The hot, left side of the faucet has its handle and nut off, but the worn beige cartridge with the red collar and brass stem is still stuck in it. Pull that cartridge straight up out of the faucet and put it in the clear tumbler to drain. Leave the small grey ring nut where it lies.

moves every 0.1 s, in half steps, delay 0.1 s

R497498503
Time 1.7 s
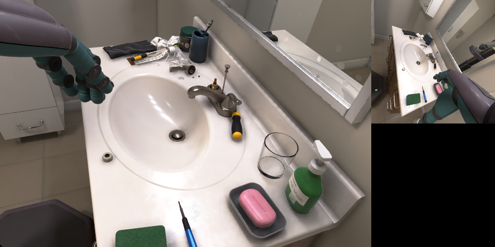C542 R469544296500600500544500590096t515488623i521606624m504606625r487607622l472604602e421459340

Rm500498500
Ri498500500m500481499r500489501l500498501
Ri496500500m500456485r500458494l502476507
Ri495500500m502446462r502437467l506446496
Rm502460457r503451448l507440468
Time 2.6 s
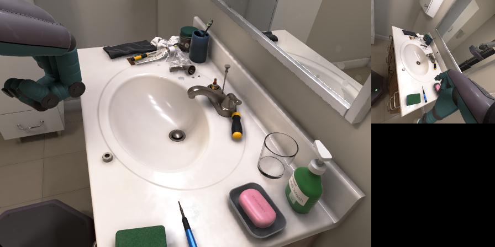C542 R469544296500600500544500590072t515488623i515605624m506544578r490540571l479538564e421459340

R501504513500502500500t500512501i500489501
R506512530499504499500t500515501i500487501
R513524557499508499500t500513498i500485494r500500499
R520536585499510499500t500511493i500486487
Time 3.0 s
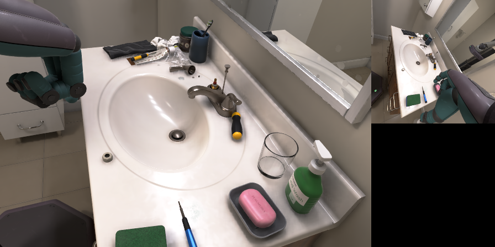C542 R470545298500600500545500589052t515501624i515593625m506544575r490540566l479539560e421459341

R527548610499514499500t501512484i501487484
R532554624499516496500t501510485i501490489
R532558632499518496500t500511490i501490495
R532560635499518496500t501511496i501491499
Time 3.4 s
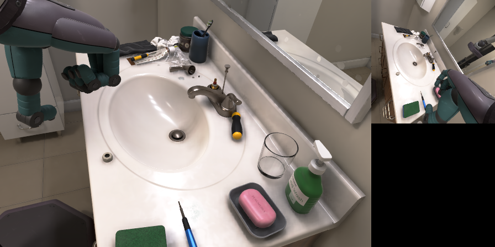C542 R474553314501600499551500586029t517515608i516575608m506544575r490540566l479539560e420455349

R532560635497518497500t501510499i501495500
R532560635497518497500t500502499i500497500e501490557
R532560635497518497500t500499500i500499500
R532560635499518496500
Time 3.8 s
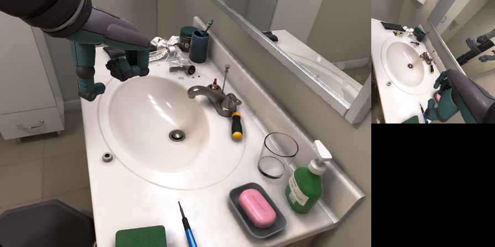C542 R479562336503600498559500580016t517524606i517568608m506544575r490540566l479539560e419452358

R532560635499518496500t500500499i500497499
R532560635499520496500t500508498i501491497m500500497r500500498l500501498
R532560635500520497500t500504499i500497499m500500499r500500499l500500499
R532560635500518497500t501509498i501494497m500500497r500500498l501501498
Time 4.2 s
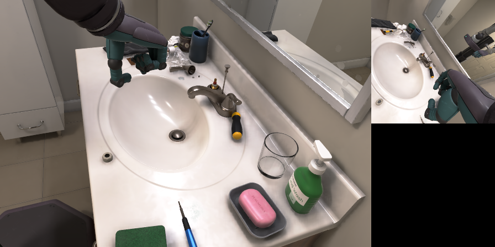C542 R485572357504600497567499574011t517527605i518563606m506544573r490540565l478539559e420452365

R531560634497518497500t500498502i499505502m500500502r500500501l501500501
R533560634497518497500t500497502m500500502
R532562632497518497500
R531562634499518496500t500498500
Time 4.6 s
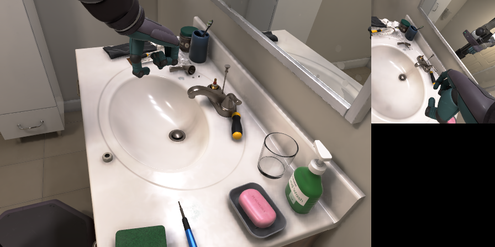C542 R491582378505600496574499567012t517528607i517566608m506544574r490540566l479539559e425455372

R531560634499518496500
R531560634499518496500
R533560634499518496500
R533560634499520496500e513568650
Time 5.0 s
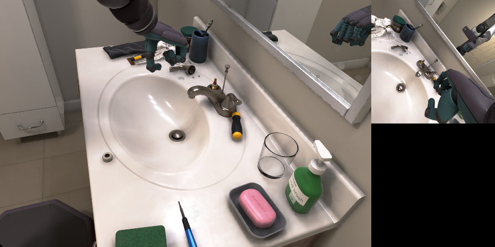C542 R496592400506600494581498559014t517526606i517567608m506544574r490540566l479539559e431461383

R532558630499518496500e497574660
R531554622499518496500e483578659
R526544603499514496500e478570631
R519532581500512497500e479556600
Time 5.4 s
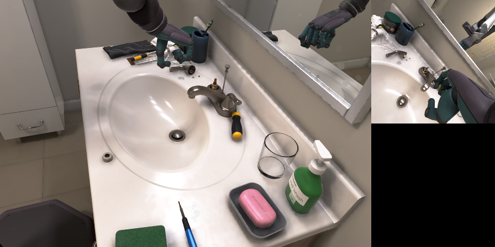C542 R501601420507599493586498551014t517526606i517567608m506544574r490540566l479539559e432472406

R513520551
R505510526
hold
hold
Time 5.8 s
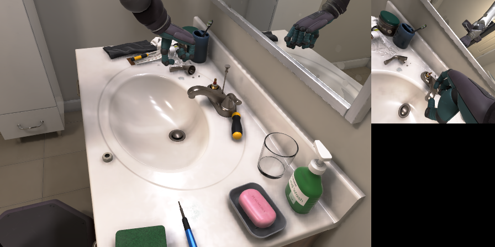C542 R503605428507599492588497547014t517526606i517567608m506544574r490540566l479539559e430479418

hold
hold
hold
hold
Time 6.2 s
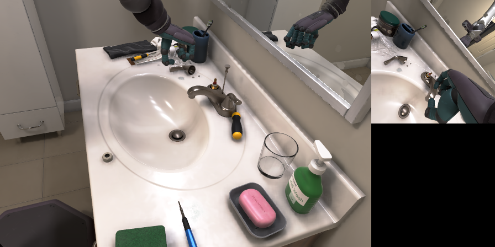C542 R503605429507599492588497547014t517526606i517567608m506544574r490540566l479539559e429480418

R497496497
hold
hold
R499498499
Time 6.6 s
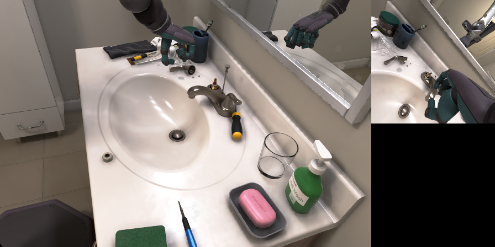C542 R503605428507599492588497547014t517526606i517567608m506544574r490540566l479539559e429479418

hold
hold
R514504509497500497500t500501500i500499500
R532510519494500494500t500504499i500496498m500500499r500500499l500500499
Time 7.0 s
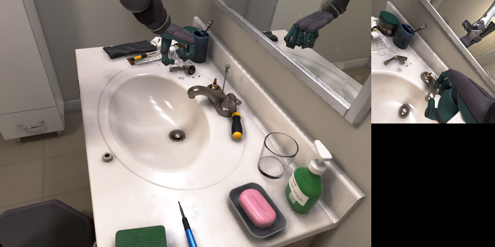C542 R503605428508599492588497547014t517526606i517567608m506544574r490540566l479539559e429479418

R559520535490500493500t500501500i500499500m501500500r499500500l500500501e506554536
R578528547486502491500m500500501e515570536
R593534558485502490500m500500501r500500501l500500501e526582528
R600538559485502490500e538586511
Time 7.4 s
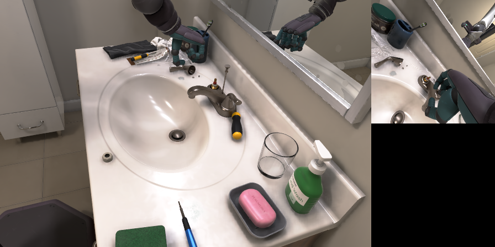C542 R512608434511599487588496547012t517528606i517566608m506543574r490540566l479539560e430486422

R598542553488500490500e550588491
R591542543e556586475
R574536532e549574470
R556528521e542560469
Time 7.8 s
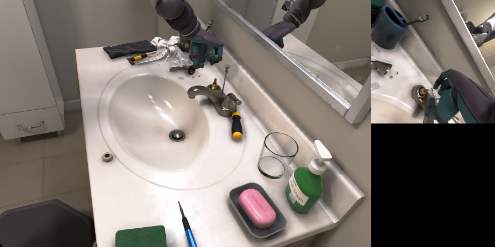C542 R528615442515597480588496547012t517528606i517566608m506543575r490540566l479539560e438499422

R534518512e526540478
Re513522488
hold
hold
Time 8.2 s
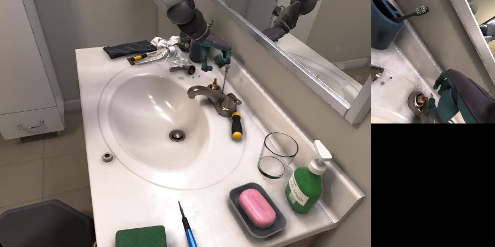C542 R534618445516597480588495547012t517528606i517566608m506543575r490540566l479539560e443506417

hold
hold
hold
hold
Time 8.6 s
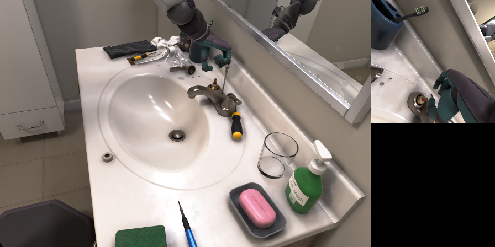C542 R534618445516597480588495547012t517528606i517566608m506543575r490540566l479539560e443507417

R494498500
hold
hold
hold
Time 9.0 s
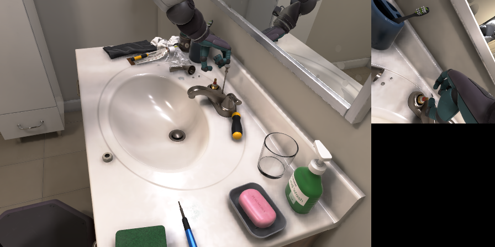C542 R533618445516597480588495547012t517528606i517566608m506543575r490540566l479539560e443507418

R499498499
hold
hold
R500514492
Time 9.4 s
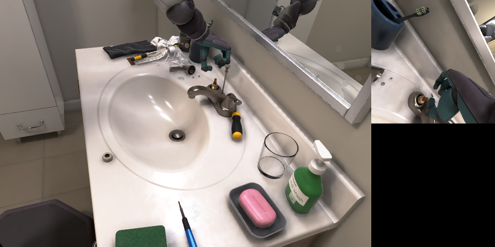C542 R534618445516597480588495547012t517528606i517566608m506543575r490540566l479539560e443507418

R505530485
R505546479
R506554480
R503552486
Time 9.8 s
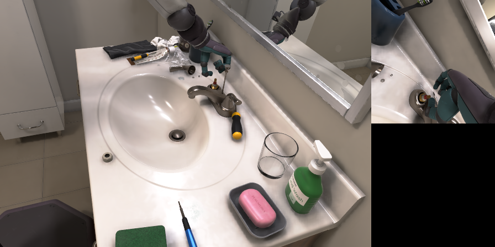C542 R534623443516597480588495547012t517528606i517566608m506543575r490540566l479539560e444510417

R502544490
R499528496
R497514497
hold
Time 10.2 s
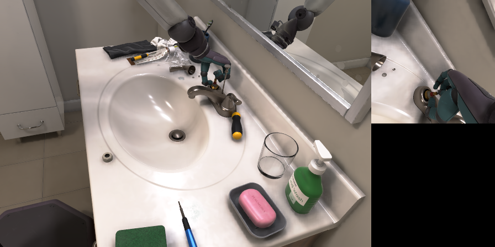C542 R535630441516597480588495547012t517528606i517566608m506543575r490540566l479539560e445517417

hold
hold
R499502499t500505500i500495500
R499504499
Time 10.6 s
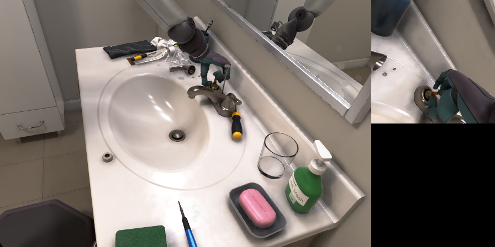C542 R535630441516597480588495547012t517528606i517566608m506543574r490540566l479539560e445517418

Ri501495500
R497504500i501495500
Rt500501500i500495500
Rt500502500i500495500
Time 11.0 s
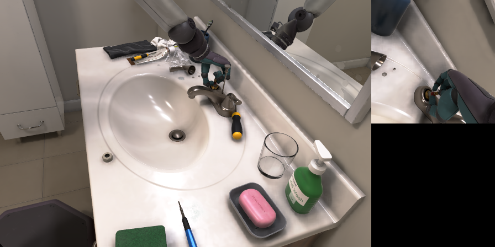C542 R535631441516597481588495547003t517533606i518559608m506543573r490540566l479539560e445518417

Rt500503500i500495500
Rt501503498i501496497m500500501r500500499l500500499
R496504498i501496497m500500499r500500498l500500498
Rt501504498i501495498m500500498
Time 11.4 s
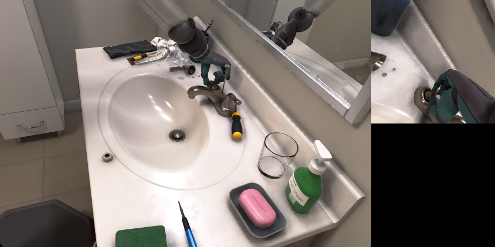C542 R535631442516597481588495547001t517534606i519556608m506543573r490540566l479539559e445518417

Rm500500498r500500498l500500498
R496502498t500505498i501495498r500500498
Rt500506497i501494497m500500498
Rl501500499
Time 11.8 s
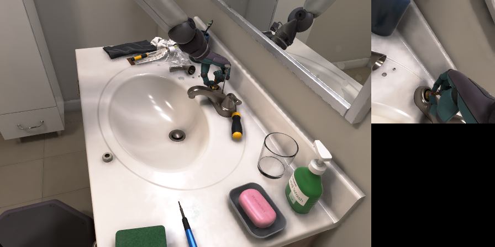C542 R535631441516597481588495547000t518534606i519556608m507544571r490540563l478539557e445518417

hold
R496500498t501507496i502493496m500500499r500501499
R494496500
R496492501t501509496i501491496r500501498l500501499
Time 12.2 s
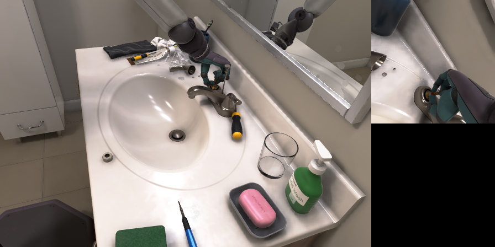C542 R535631441516597481588495547000t518534606i520556608m507544570r490541562l479539556e445518417

R496492504499500501500
R505496509496500507500t501510495i501490494m500500499
R514500512493500510500t502512494i503488493l500500499
R507496507497500503500
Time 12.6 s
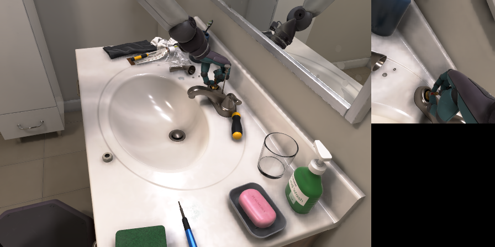C542 R535630442514597479588497547000t517534606i519555608m507544569r490541561l479540555e446517416

R492496500504500493500t502514493i503488493m500500499
R476494492509500486500t502516491r500500499
R471488487509500483500i503488492
R478492491504500493500t502515491i503486491
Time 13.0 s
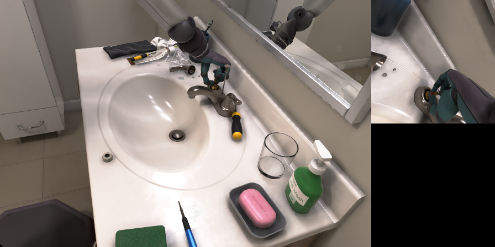C542 R535630442517597480588494547000t517536607i518556609m507544568r490541560l478540555e445517417

R494498500497500503500i504482488m500500499l500500499
R513502507494500511500t502510494i505479485
R524504513493500515500i505478484r500501499
R522502512t502513494
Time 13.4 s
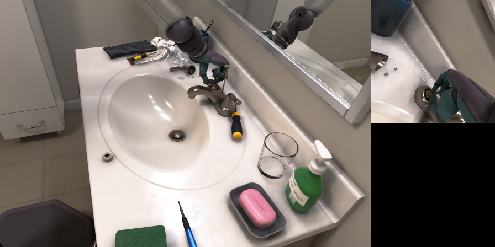C542 R534630442516597480588495547000t518537605i518557610m507544567r490541560l478540554e444517420

R508498506500500503500t501516492i504482487m500501499l501501499
R492498500504498493500t502518491i504484489
R480496491507500487500t501516491i503487490
R469496485507500485500
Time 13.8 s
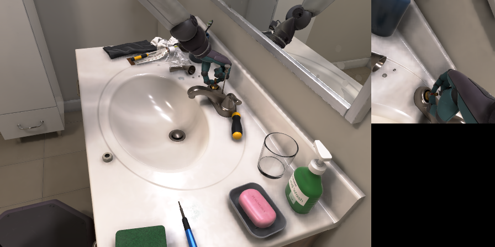C542 R535630442515597479588497547000t518534606i519555609m507544566r490542559l479541553e448518412

R472492485t502515492i504485489l500500501
R483496491500500497500i504481487
R499502499497500506500t502510494i505478484
R510504504494500511500i506476483
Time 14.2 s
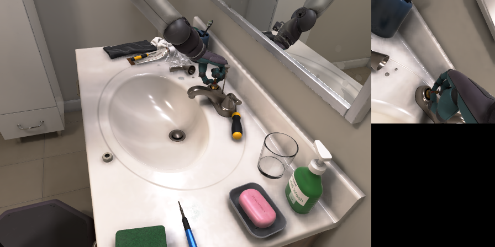C542 R534630442519596481588492547000t518539605i518560611m507545566r490542559l479541554e440517424

R518502510493500513500t502511494l500500499e581504368
R525502512493500513500t502513493i505477483e568528380
R521500510t502516491i505479484r499500499
R510498507501500501500t502519489i504481485
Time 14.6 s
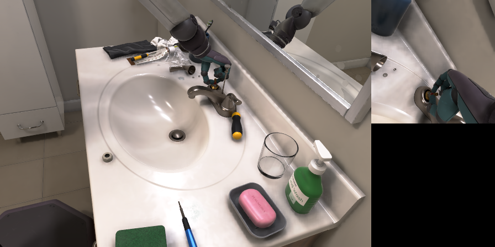C542 R535630442513597478588499547001t518534607i519554609m507545566r490542559l478541553e450517410

R501496501504500496500t502521488i504482486m500500499
R492498500506498492500t502522487r500500499
R486498497506498489500i504481484
R483496491504500490500t503523486l500500499
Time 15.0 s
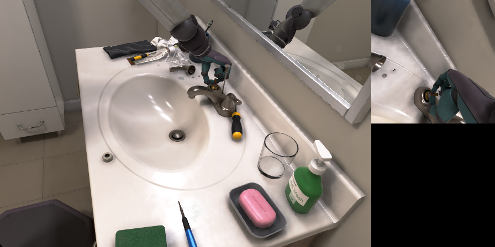C542 R535630442514597479588497547001t517534607i519554609m507545565r490542558l478541553e450517409

R472510479504502493500i505480483
R471506475504502493500i505478482m500500499e398560636
R475492482504502493500i505476481r500501499e389580630
R482498487499502501500t503519486i506474481e440548568
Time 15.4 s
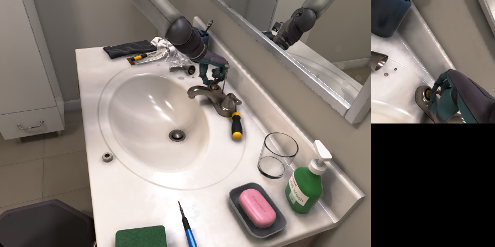C542 R533630441519597483588491547000t517541605i518561611m507545564r490542557l478541552e435522431

R496494496496500504500t503517487i506471479
R510490504497498506500t503517487i506470477m500500499
R517492509497498506500t504517486i507469476r500500499l500501499e526500475
R522496509494500508500t504519485e520516478
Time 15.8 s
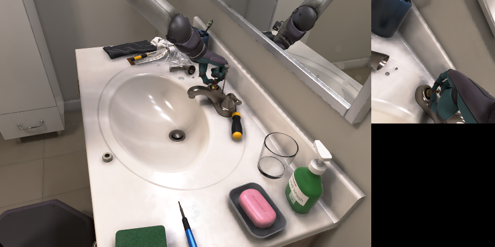C542 R533630441517597481588493547000t518540605i518561611m507545564r490543557l478541552e433524433

R527498511493500510500i506471477e509538489
R525500509493500510500t503523484i506474478
R518500505497500506500t504524484i506476480
R507496502501500499500t504526482i506477479
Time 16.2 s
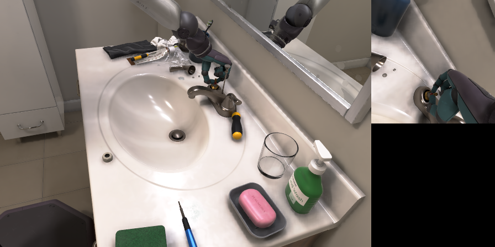C542 R535630442512597478588500548000t517534607i519554609m507544563r490543556l478542551e435528430

R499496496506500492500
R492494491507500487500
R482498484506502486500
R474502478505502487500e569418393
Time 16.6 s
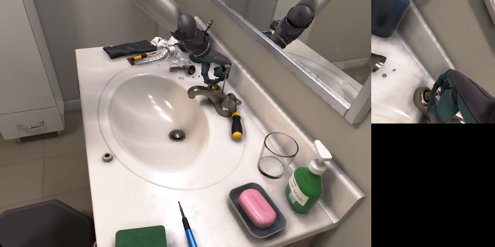C542 R535630442516597481588495548000t517534607i519554610m507544563r490543556l478542551e437524428

R471494481504502490500e571430377
R475506474497502500500t504523483e531472446
R488504481497502506500e487514527
R506494500497498506500e450542584
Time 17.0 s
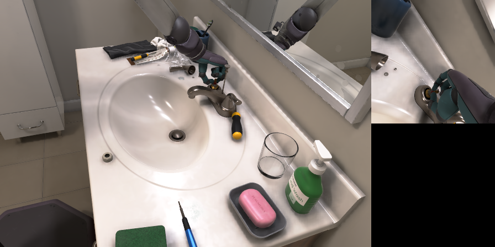C542 R533630441519596482588491547000t517541605i518561611m507544563r490543556l478542551e447513414

R514494506500496506500e441564592
R517496509497498508500e444576581
R522498509494500508500e458578554
R524500511493502510500e469576535
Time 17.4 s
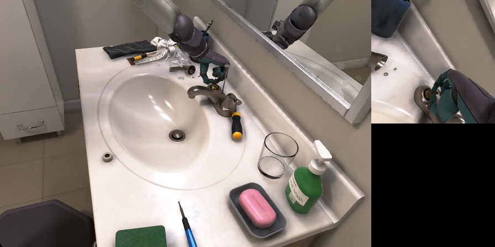C542 R535630442515597481588496548000t518536605i518557610m507544563r490543556l478542551e437523428

R520502509494502508500t503523485i506476480e483558517
R513500505499500501500i506476479e499520501
R503496500503500494500t504526482e510478490
R494496494506500489500
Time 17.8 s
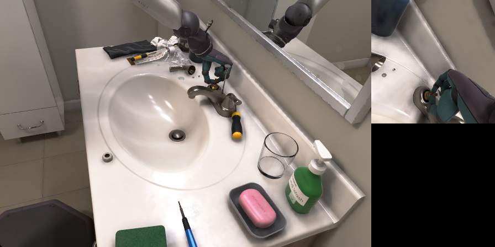C542 R535630442512597478588500547000t518534607i519554609m507544563r490543556l478542551e435528430

R486494491506500486500
R476502481505502487500
R471496481505502487500e575422373
R472500477502502496500e555452407
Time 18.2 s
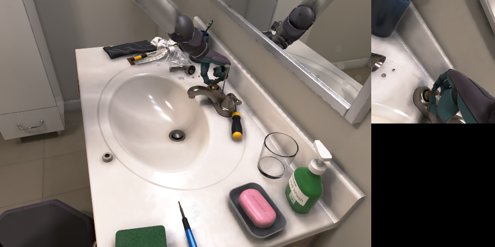C542 R535630441518596481588492547000t518536607i519556610m507544563r490543556l478542551e441519424

R481506477497502503500e512494483
R497500491497500506500e463526560
R510502490498500507500t503519485i506470477e439566599
R517502495498500507500
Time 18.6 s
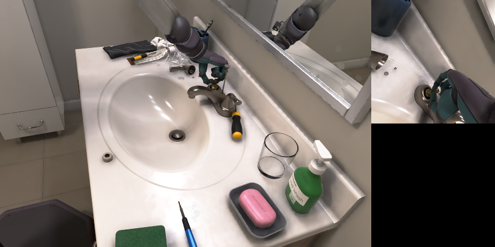C542 R534630441518597481588493547000t518541605i518561610m507544563r490543556l478542551e442516422

R520498506497498508500
R522498512494498508500e436618566
R524500516493498510500i506473479e452608540
R517500515t503524484i505476481
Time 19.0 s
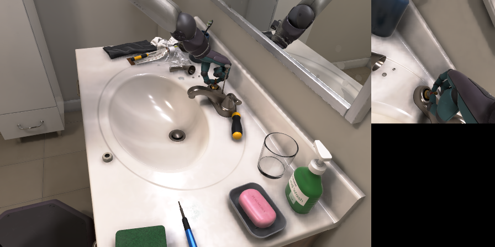C542 R535630441513597480588498547000t518535606i519555609m507544563r490543556l478542551e435526431

R504496507500500497500i506477480
R494494503506500489500e490480512
R485492495509500486500e488458514
R473490492509500483500e481460521
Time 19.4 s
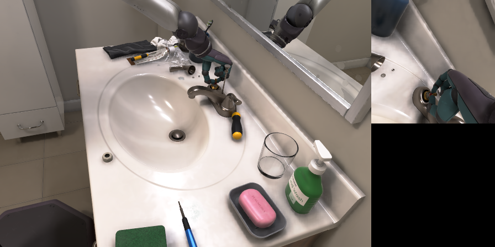C542 R536629442514597480588497547000t517534607i519554609m507544563r490543556l478542551e431533434

R471492489e481468518
R479496492500502497500
R494498500498500504500t504523482i506475477
R508500506496498510500t505521483i507473476e532490470
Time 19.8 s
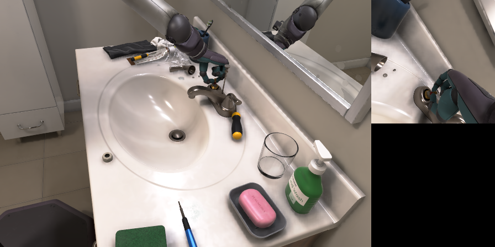C542 R534629441519596482588491547000t516539607i518558611m507544563r490543556l478542551e430528436

R517502509494498511500t504520484i507472475e523514475
R524504511493500513500e515542483
R524504511494502511500
R513502505498502504500t504526482i506477479
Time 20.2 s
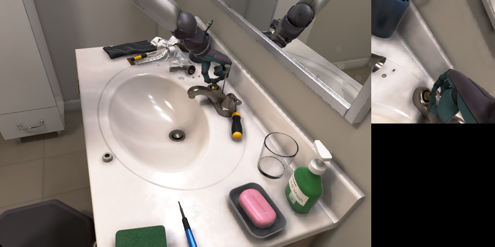C542 R535629442513597479588498548000t517534607i519554610m507544563r490543556l478542551e434528432

R503502500502500496500
R497502494506500489500
R490498493507500487500
R479508475503504492500e553418428
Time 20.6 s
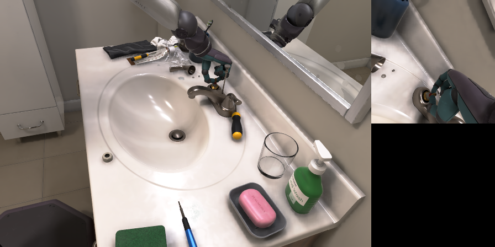C542 R535629442515597480588496548000t517534607i519554610m507544563r490543556l478542551e435527431

R470508471502504493500e575414387
R472498482503502492500
R481502485500500497500
R496500496500498503500t504519484
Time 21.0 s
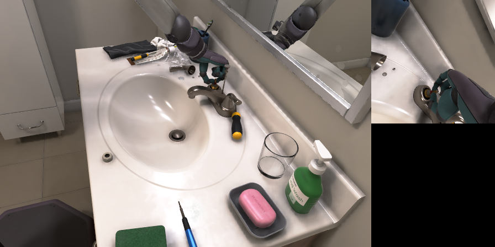C542 R534629441520596481588491546000t517541605i518561610m507544563r490543556l478542551e445514418

R506504492497500508500
R514506495496500510500
R517502509496498510500
R522502518494498511500e439612564
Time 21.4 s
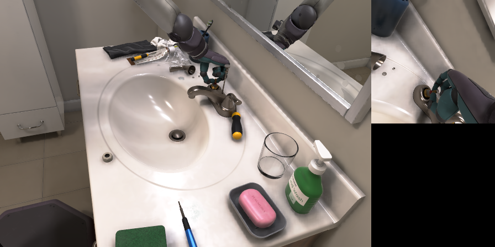C542 R534629441516597481588495547000t518539605i518559609m507544563r490543556l478542551e440518425

R521504519494498511500i506474481e459604539
R514502514e474572522
R505500509500500497500e490518510
R497500506504500490500t503526482i506478480e496482507
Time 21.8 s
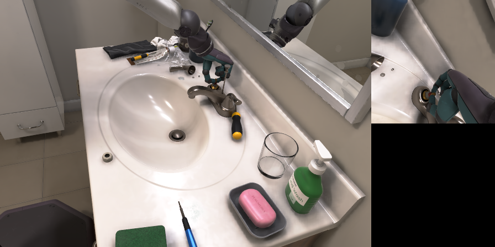C542 R536629441511597478588501547000t518534607i519554609m507544563r490543556l478542551e433532432

R491496503507500487500
R483494500506500486500e503456503
R477494497506500489500e494458506
R472492491506500489500e487468512
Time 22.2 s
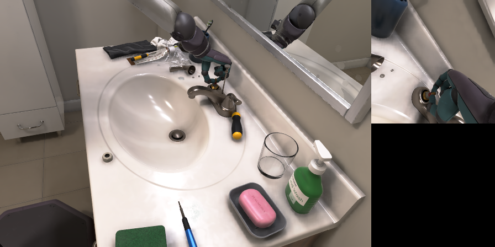C542 R536629441517597481588493547000t518535607i518554610m507544563r490543556l478542551e433527433

R472496488503500494500e501468499
R480502491499500499500e523460472
R489504497496500504500t504518486i507473476e548458446
R490518498494500508500e573458408
